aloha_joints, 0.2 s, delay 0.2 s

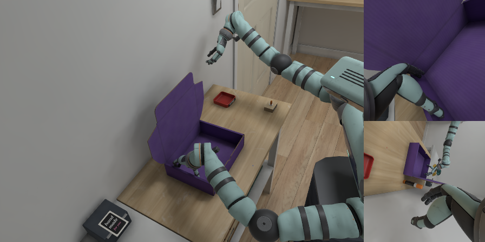R joints 87 64 11 40 124 -130 -76, 674 -486 1023, 75 3 -66, -11 99 -8, 43, tips 13 11 104, 18 67 105, 3 67 105. L joints 91 32 -51 69 79 -81 49, 709 24 821, -1 1 -100, -90 44 1, 81, tips 13 10 103, 18 -89 104, 4 -90 105. Torso joints 105. Base. Camera 495 679 1723, 22 -70 -67, -97 -19 -12
[1.595, 0.559, -0.890, 1.205, 1.371, -1.414, 0.860, 1.00, 0.013, 0.010, 0.103, 0.018, -0.089, 0.104, 0.004, -0.090, 0.105, 1.514, 1.118, 0.184, 0.699, 2.159, -2.263, -1.320, 0.53, 0.013, 0.011, 0.104, 0.018, 0.067, 0.105, 0.003, 0.067, 0.105, 0.105, 0.000, 0.000, 0.000]

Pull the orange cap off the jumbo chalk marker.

[1.562, 0.642, -0.835, 1.144, 1.427, -1.374, 0.684, 1.00, 0.013, 0.010, 0.103, 0.018, -0.089, 0.104, 0.003, -0.090, 0.105, 1.514, 1.118, 0.184, 0.698, 2.158, -2.263, -1.320, 0.54, 0.013, 0.011, 0.104, 0.018, 0.067, 0.105, 0.003, 0.067, 0.105, 0.105, 0.000, 0.000, 0.000]
